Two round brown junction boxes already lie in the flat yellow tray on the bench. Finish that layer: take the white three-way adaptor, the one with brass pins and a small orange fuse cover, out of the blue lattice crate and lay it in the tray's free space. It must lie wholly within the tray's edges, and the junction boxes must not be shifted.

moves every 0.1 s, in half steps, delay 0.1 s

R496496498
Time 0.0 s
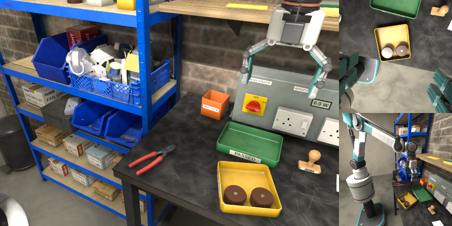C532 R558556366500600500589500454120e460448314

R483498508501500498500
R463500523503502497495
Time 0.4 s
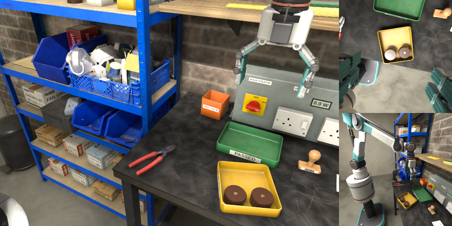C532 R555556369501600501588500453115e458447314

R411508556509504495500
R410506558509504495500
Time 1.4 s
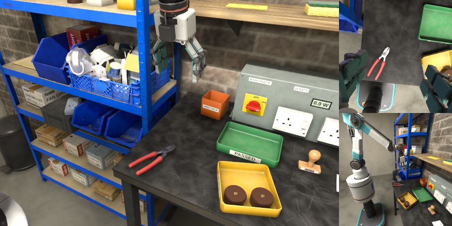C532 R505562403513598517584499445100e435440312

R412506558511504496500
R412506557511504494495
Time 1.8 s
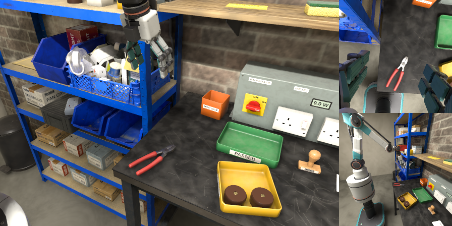C532 R485564416518595524582499442095e430439314

R412508558511504496500
R412508557511504496497
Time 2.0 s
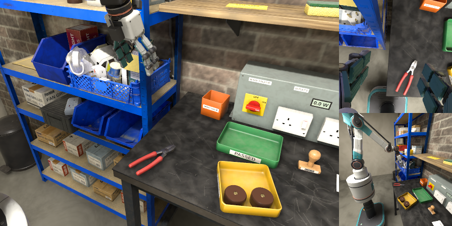C532 R475565423521594526580499441091e428440316

R414506557509504495500
R414506557509504495500
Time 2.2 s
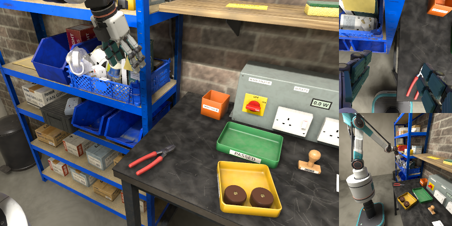C532 R468566428523593529580499439088e426440318

R415506556509504495497
R413506555509504495494
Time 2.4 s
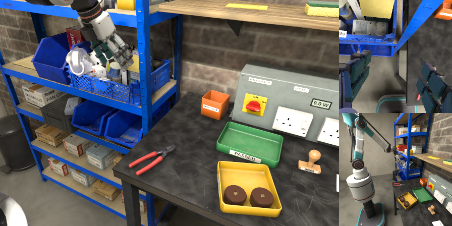C532 R456567436526591532578499438086e424441322

R412506557509504495500
R414506557510504493500
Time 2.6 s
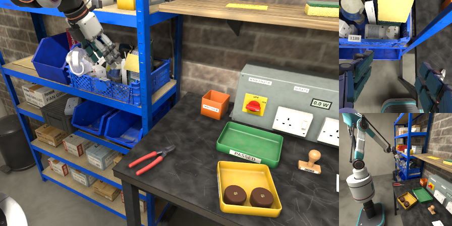C532 R446568443529589534577499436082e422442327

R415508556510504493500
R413508555509504495494
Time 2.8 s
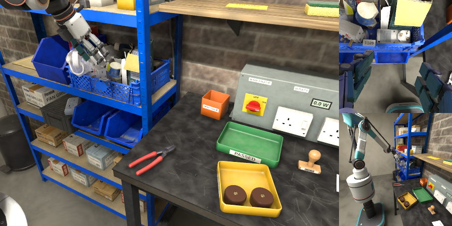C532 R436569450533587536576499434082e418444332

R415506556509504495500
R415506556509502495500
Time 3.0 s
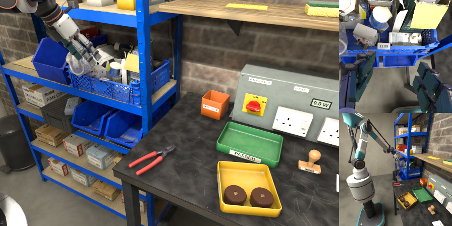C532 R426570456535585538574499433076e415447337

R425504547507502494500
R445502534504502495500
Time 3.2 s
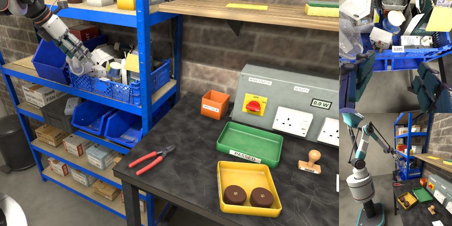C532 R417571463538583540574500432076e410450343

R467500520
R489498506502500501500
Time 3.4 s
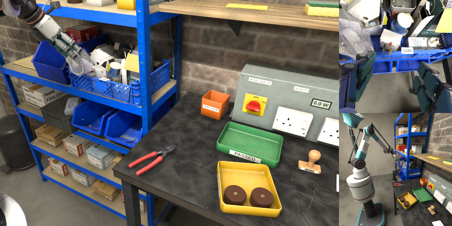C532 R411572466540582541573499431076e407453346

hold
R503496495502500501500
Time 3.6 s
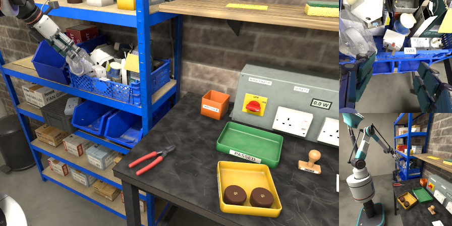C532 R411572467540582541573499431076e406453347

hold
hold
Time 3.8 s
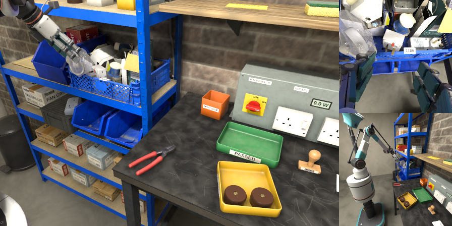C532 R411572467539582541573500431076e406453347

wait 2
R503494497
hold
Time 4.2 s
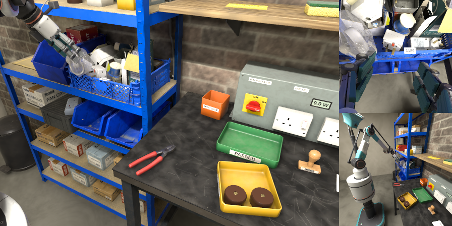C532 R411572467539582542573500431076e406453347

R502494496
hold
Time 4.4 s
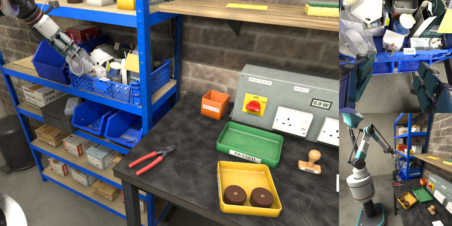C532 R411572467539582542573500431076e406453347

hold
R513508510501500498500
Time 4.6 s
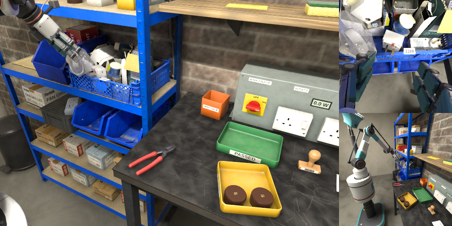C532 R411571467539582542573500431076e407453347

R525520527503500497500
R535530544504500495500
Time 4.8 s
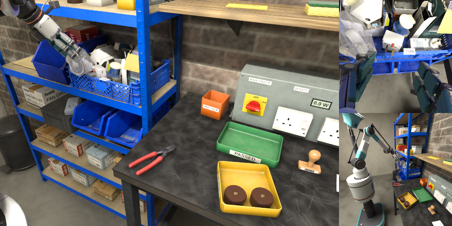C532 R412572467540582542573500431076e407454348

R542534552504500495500
R545536551506500496500
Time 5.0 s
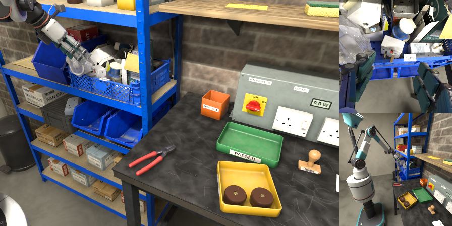C532 R416576473541580543573500431076e407457353

R544534549506500496500
R539536544504500495500
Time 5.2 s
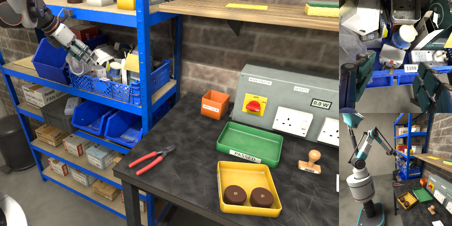C532 R421580479542579545573500431076e408461359

R534540540503500497500
R523542526
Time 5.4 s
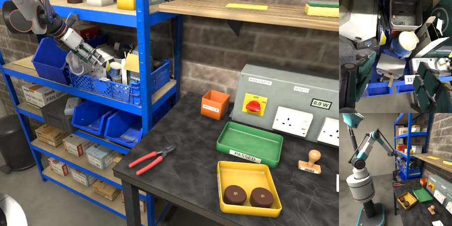C532 R425585484544577546573500431076e409466364

R514540513503500499500
R505528504
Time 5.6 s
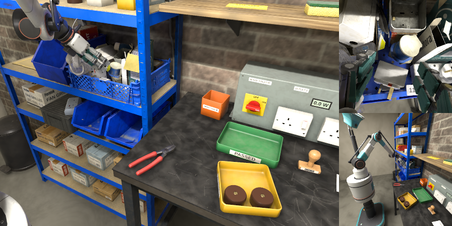C532 R428590488544577546573500431076e410470368

R502516501
hold
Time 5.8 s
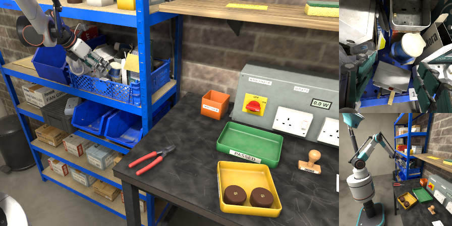C532 R429594489544576547573500431076e410473370

hold
R502496496500500500468
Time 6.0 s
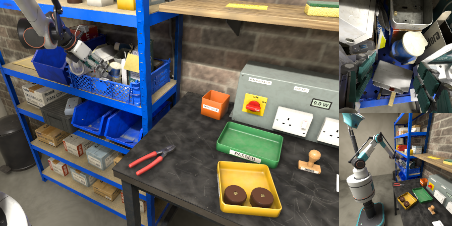C532 R429595489544576547573500431076e410473371

hold
hold
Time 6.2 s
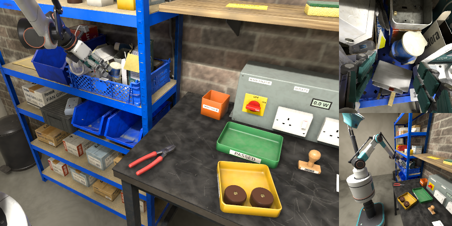C532 R429595489545576547573500431076e410473371

hold
hold
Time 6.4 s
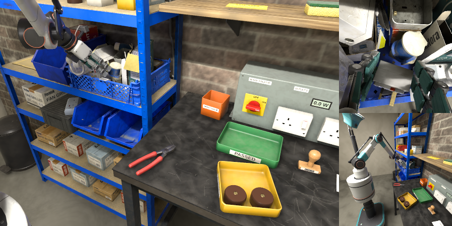C532 R429595489544576547573500431060e410473371

hold
R501496498
R501486498
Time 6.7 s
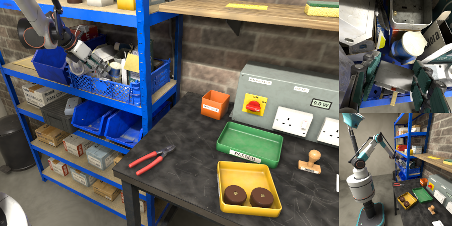C532 R429595489545576547573500431059e410473371

R501474498503500497500
R503464497504500495500
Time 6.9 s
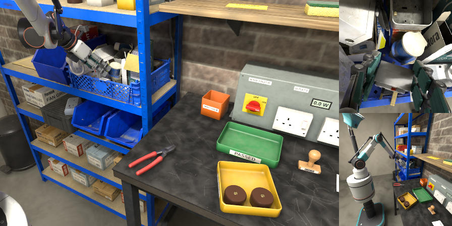C532 R429595489545576547573500431059e410473371

R503458499507500494500
R503460499506500496500
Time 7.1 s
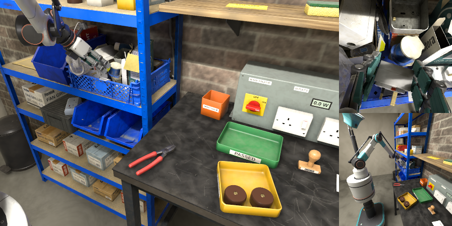C532 R429591489546575548573500431059e410471369

R501466498504500495500
R501480498
